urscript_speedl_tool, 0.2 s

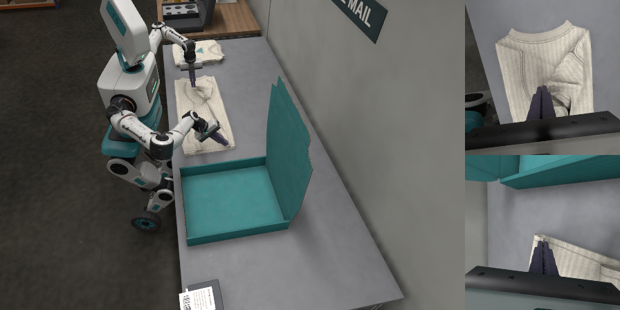R -29 1148 1110, 62 77 14, -76 64 -15, 3. L -234 1120 1580, 1 100 1, 98 -1 20, 2. Base. Camera 1181, 1 75 67, 100 -1 0

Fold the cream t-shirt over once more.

speedl(in_tool([-0.002, 0.025, 0.018, 0.13, 0.01, -0.01]), a=5) # right
rq_move(255) # right
speedl(in_tool([0.002, -0.017, 0.097, 0.03, -0.01, 0.00]), a=5) # left
rq_move(255) # left
set_base([0.000, 0.000, 0.00])
